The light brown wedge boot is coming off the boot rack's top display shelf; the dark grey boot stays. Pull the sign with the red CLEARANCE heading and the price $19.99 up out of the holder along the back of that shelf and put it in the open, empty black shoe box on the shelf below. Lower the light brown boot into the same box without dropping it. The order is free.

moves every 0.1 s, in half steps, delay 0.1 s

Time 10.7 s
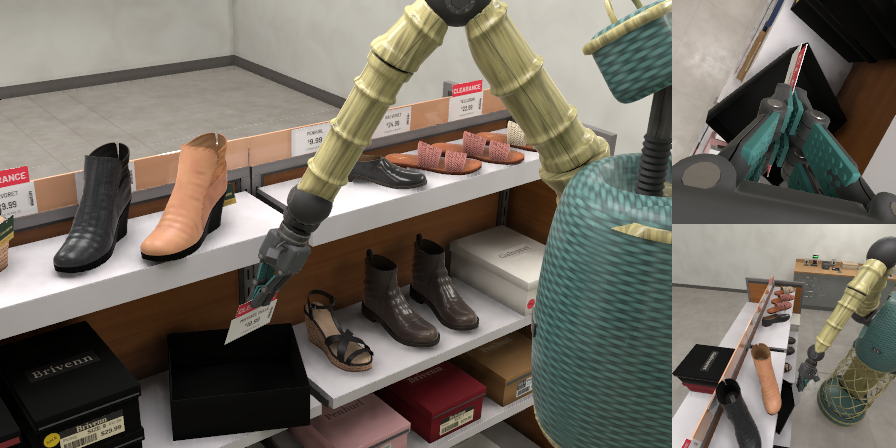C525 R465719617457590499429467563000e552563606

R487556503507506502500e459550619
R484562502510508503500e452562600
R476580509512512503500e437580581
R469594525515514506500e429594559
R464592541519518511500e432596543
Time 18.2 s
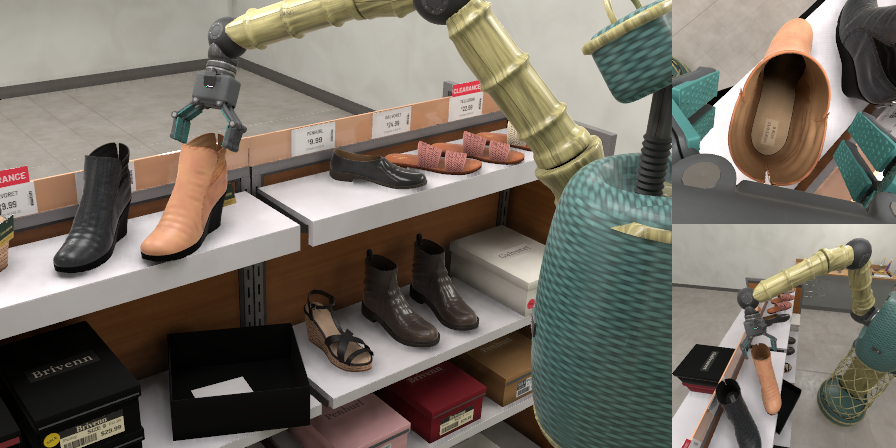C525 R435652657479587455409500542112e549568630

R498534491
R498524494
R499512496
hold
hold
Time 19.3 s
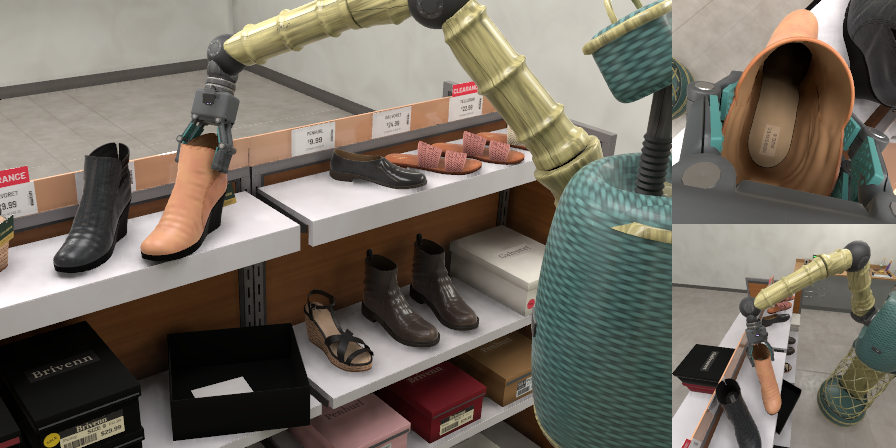C525 R435657656479587455409500542075e548569630

R499496498500500500490
R499486498
R499474498
R502462499
R503460498
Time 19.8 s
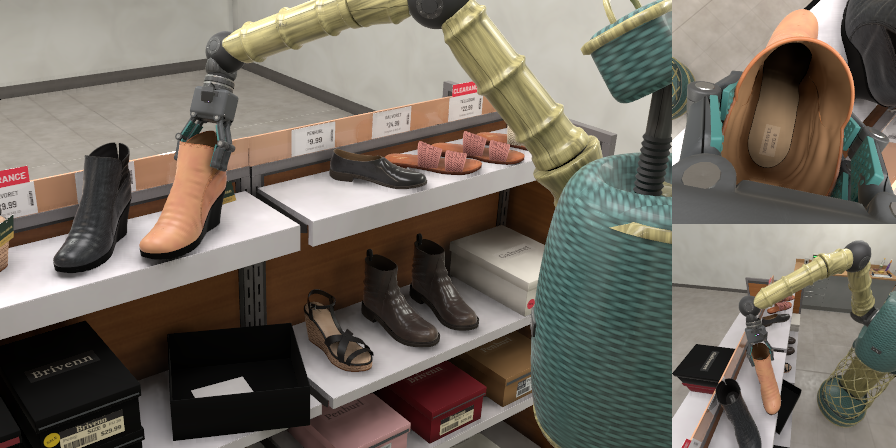C525 R434655656479587455410500543075e548568629

R502460499
R500470500
hold
R500496500
hold
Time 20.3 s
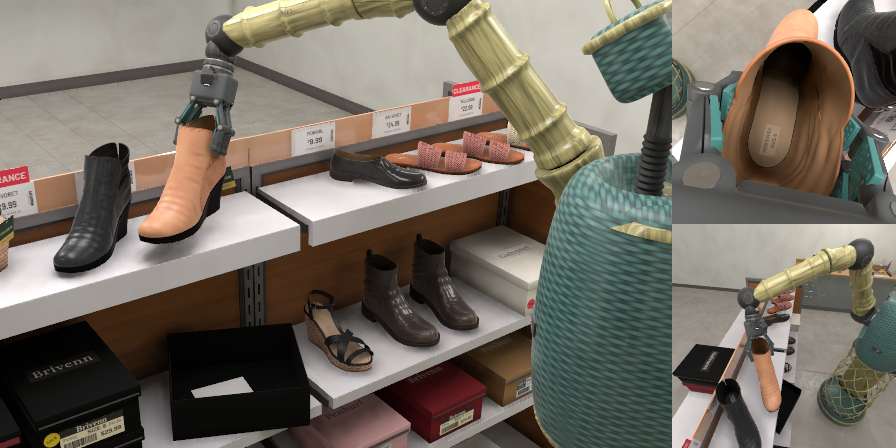C525 R434648656479587456410500543075e550567628

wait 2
R502496499
R503494498
hold
R502494496
hold
R502498499496500501500
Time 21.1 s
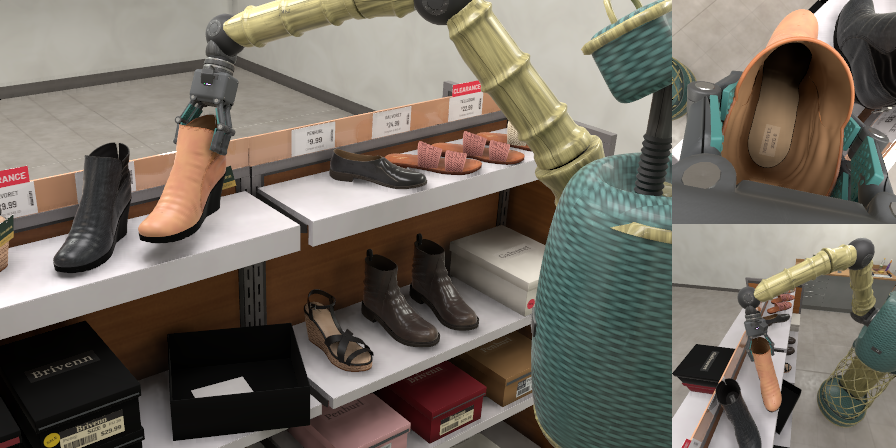C525 R435647655479587455410500543075e550567628

R504498499
R517500489498500501500
R533502474e529474482
R553504458500502500500e543464474
R567502452e552458469
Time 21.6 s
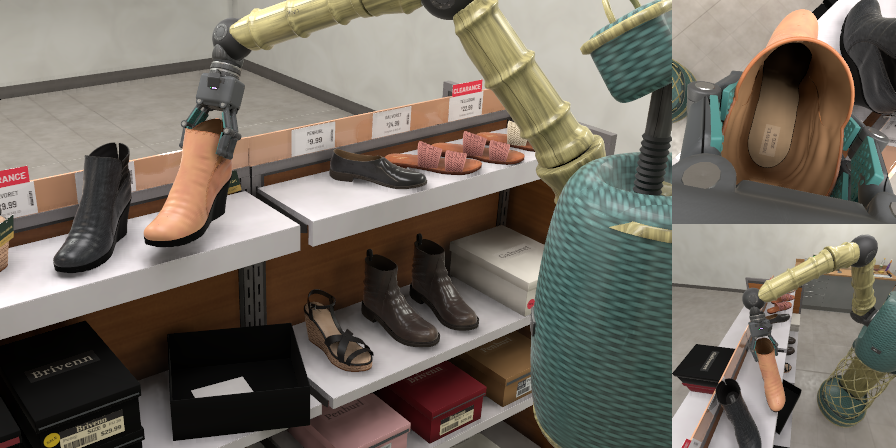C525 R439649652478586455410500543075e553564627

R581502454e562454466
R592502458497500500500e571454467
R597504458e575456469
R596510460500500500500e572462468
R584534458503500500500e557472472
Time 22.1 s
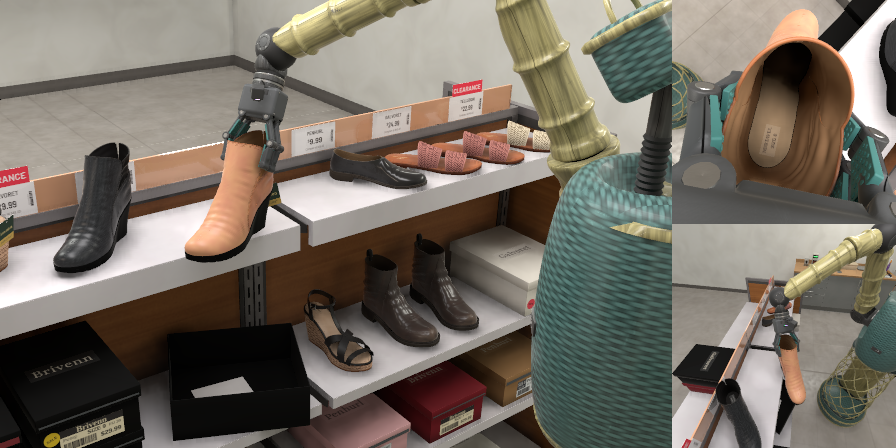C525 R463651640477586455410499545075e570552617

R567560459503500500500e536484481
R549578461501500502500e514494492
R535590464502500503500e497500500
R527594466504502502500e483506508
R522596467504502502500
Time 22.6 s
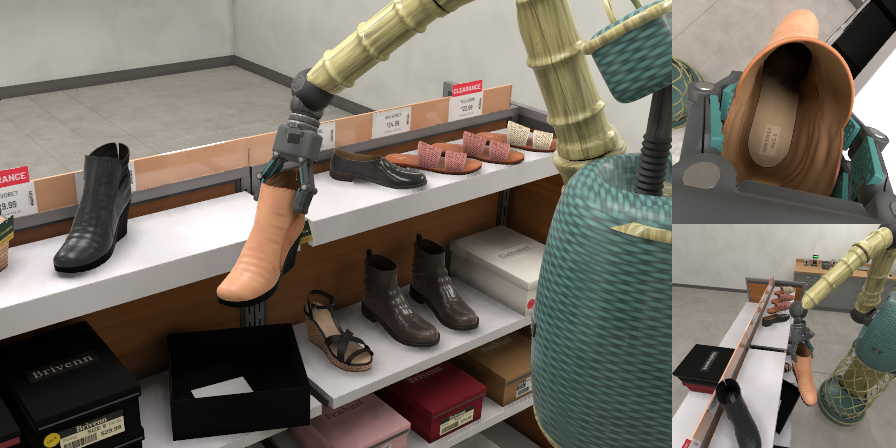C525 R477671629474587459411495546075e579548611

R514596469504502505500
R509598473504506505500
R503598478502514503500
R497596480502520503500
R492590486504526502500
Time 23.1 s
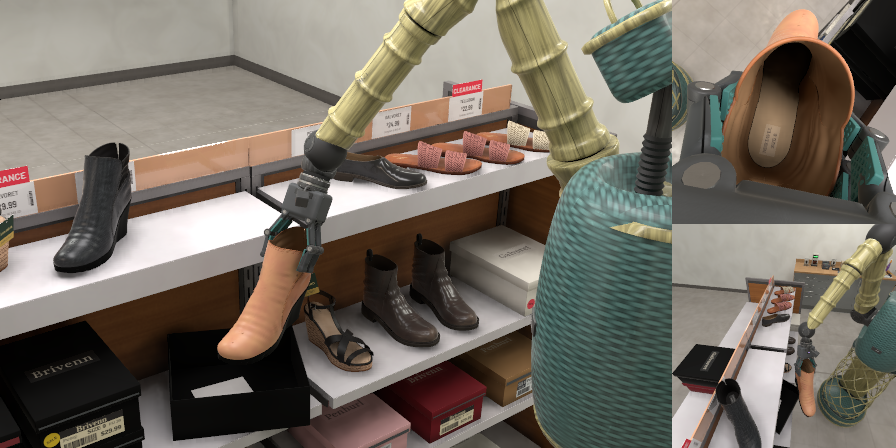C525 R480699621467588466416489553075e569552617

R487580493504532502500e458534566
R483562498502534503500e468534585
R482548504500534503500e478538607
R486532508498530501500e493544636
R489520506500524500500e503552648
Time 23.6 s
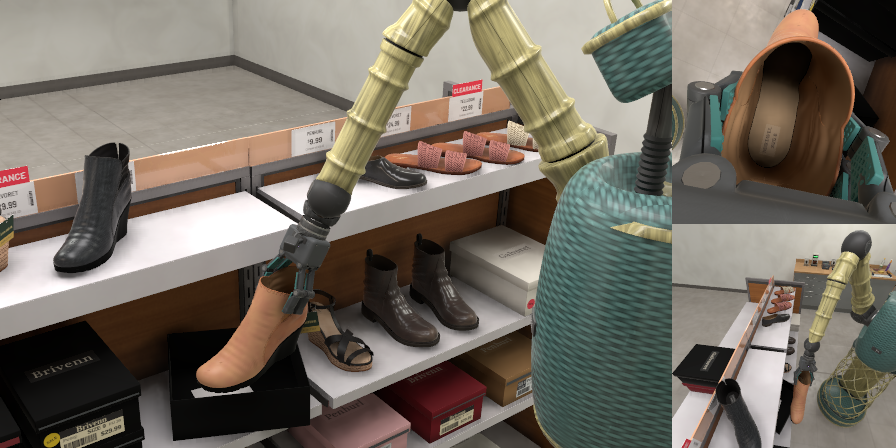C525 R475718620457589483436484575075e558562636

R489514506498520501500e502554631
R481510505498522504500e499560618
R479516509498528501500e490558587
R479520512498534501500e481548553
R477518513500536503500e476540531
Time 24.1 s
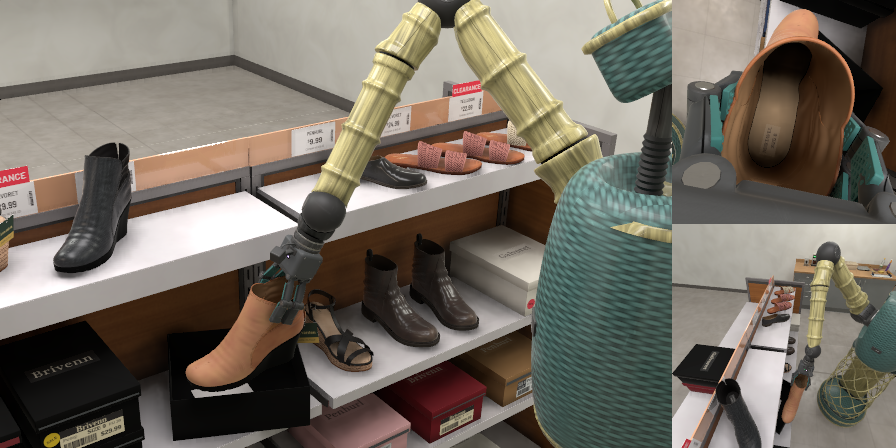C525 R471724623455589495457484589075e556575664

R479518512501534502500e474534516
R483516511501530502500e475528504
R486514508500526503500e479522499
R488510507498520501500e483516498
R494508505500514500500e487512500
